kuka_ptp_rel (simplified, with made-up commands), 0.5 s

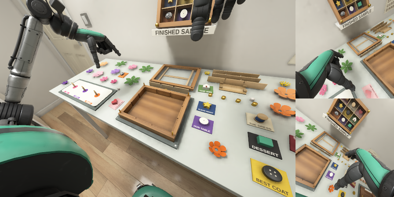R joints 152 13 -83 95 -81 98 -98, 424 72 1130, 0 0 -100, 100 0 0, 96, tips 15 -12 123, 21 106 124, 4 106 125, -13 107 122, -28 104 102. L joints 25 78 30 100 97 -90 7, 480 437 1014, 0 -27 -96, -99 14 -4, 72, tips 15 12 123, 16 -106 124, 6 -44 75, -10 -40 66, -21 -39 59. Torso joints 129. Base. Head 31 30. Camera 201 47 1165, 57 45 -69, 50 -86 -15

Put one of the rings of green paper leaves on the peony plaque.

R: PTP_REL {A1 0.08, A2 -0.01, A3 0.05, A4 -0.09, A5 0.03, A6 0.06, A7 -0.06}
L: PTP_REL {A1 25.61, A2 0.31, A3 -30.76, A4 -2.93, A5 -2.31, A6 4.49, A7 -0.39}
L: GRIP(71.9)
